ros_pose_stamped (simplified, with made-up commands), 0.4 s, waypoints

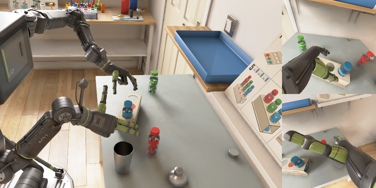R 483 -103 956, 20 67 -71, 96 -29 0, 96, tips 123 4 33, 26 143 97, 4 153 102, -10 38 59, -27 36 54. L 494 187 912, 35 -62 -71, -87 -48 -1, 89, tips 15 5 125, 24 -99 126, 7 -99 125, -10 -41 65, -21 -39 58. Base. Camera 578 -835 1610, -1 82 -57, 99 7 9
right_pose: {position: {x: 0.4829, y: -0.1033, z: 0.9558}, orientation: {x: -0.743, y: -0.552, z: -0.302, w: 0.227}}
right_gripper: {position: 0.0960}
right_thumb: {thumb_x: 0.1227, thumb_y: 0.0041, thumb_z: 0.0334}
right_index: {index_x: 0.0262, index_y: 0.1430, index_z: 0.0968}
right_middle: {middle_x: 0.0042, middle_y: 0.1532, middle_z: 0.1016}
right_ring: {ring_x: -0.0104, ring_y: 0.0381, ring_z: 0.0589}
right_little: {little_x: -0.0275, little_y: 0.0364, little_z: 0.0541}
left_pose: {position: {x: 0.4942, y: 0.1869, z: 0.9124}, orientation: {x: 0.795, y: -0.470, z: 0.331, w: 0.191}}
left_gripper: {position: 0.0889}
left_thumb: {thumb_x: 0.0154, thumb_y: 0.0049, thumb_z: 0.1249}
left_index: {index_x: 0.0237, index_y: -0.0993, index_z: 0.1258}
left_middle: {middle_x: 0.0065, middle_y: -0.0987, middle_z: 0.1251}
left_ring: {ring_x: -0.0098, ring_y: -0.0406, ring_z: 0.0653}
left_little: {little_x: -0.0211, little_y: -0.0388, little_z: 0.0579}
base: {forward: 0.0000, left: 0.0000, turn_left: 0.000}

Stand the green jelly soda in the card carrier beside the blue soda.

right_pose: {position: {x: 0.4833, y: -0.1030, z: 0.9557}, orientation: {x: -0.743, y: -0.552, z: -0.302, w: 0.227}}
right_thumb: {thumb_x: 0.1222, thumb_y: 0.0037, thumb_z: 0.0333}
right_index: {index_x: 0.0257, index_y: 0.1431, index_z: 0.0969}
right_ring: {ring_x: -0.0104, ring_y: 0.0382, ring_z: 0.0589}
right_little: {little_x: -0.0273, little_y: 0.0365, little_z: 0.0542}
left_pose: {position: {x: 0.5369, y: 0.3461, z: 0.9312}, orientation: {x: 0.860, y: -0.339, z: 0.356, w: 0.138}}
left_gripper: {position: 0.0894}
left_thumb: {thumb_x: 0.0154, thumb_y: 0.0054, thumb_z: 0.1249}
left_index: {index_x: 0.0236, index_y: -0.0992, index_z: 0.1259}
left_middle: {middle_x: 0.0065, middle_y: -0.0988, middle_z: 0.1251}
left_ring: {ring_x: -0.0098, ring_y: -0.0404, ring_z: 0.0658}
left_little: {little_x: -0.0213, little_y: -0.0388, little_z: 0.0592}
base: {forward: 0.0000, left: -0.0001, turn_left: 0.000}
